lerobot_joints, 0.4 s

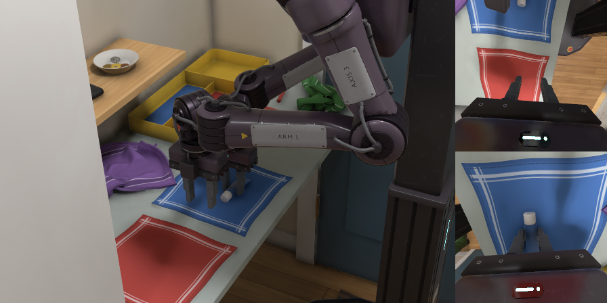R joints 6 5 -49 73 -26 -72 -16, 324 25 19, 0 0 -100, 100 0 0, 27. L joints -30 -6 12 120 -41 -89 -62, 283 231 142, 0 0 -100, -100 0 0, 40. Torso joints 886. Base. Camera -323 1167 995, 42 -72 -55, -88 -48 -3
{"right_j1.pos": 6.4, "right_j2.pos": 5.0, "right_j3.pos": -49.2, "right_j4.pos": 73.3, "right_j5.pos": -26.5, "right_j6.pos": -72.0, "right_j7.pos": -15.6, "right_grip.pos": 25, "left_j1.pos": -29.9, "left_j2.pos": -6.2, "left_j3.pos": 12.4, "left_j4.pos": 119.5, "left_j5.pos": -41.2, "left_j6.pos": -88.5, "left_j7.pos": -62.5, "left_grip.pos": 37, "t1.pos": 886.3, "forward.pos": 0.0, "left.pos": 0.0, "turn_left.pos": 0.0}

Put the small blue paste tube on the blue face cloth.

{"right_j1.pos": 6.4, "right_j2.pos": 5.0, "right_j3.pos": -49.3, "right_j4.pos": 73.1, "right_j5.pos": -26.4, "right_j6.pos": -72.0, "right_j7.pos": -15.6, "right_grip.pos": 36, "left_j1.pos": -29.8, "left_j2.pos": -6.2, "left_j3.pos": 12.4, "left_j4.pos": 119.5, "left_j5.pos": -41.2, "left_j6.pos": -88.5, "left_j7.pos": -62.5, "left_grip.pos": 37, "t1.pos": 886.3, "forward.pos": 0.0, "left.pos": -0.1, "turn_left.pos": 0.0}
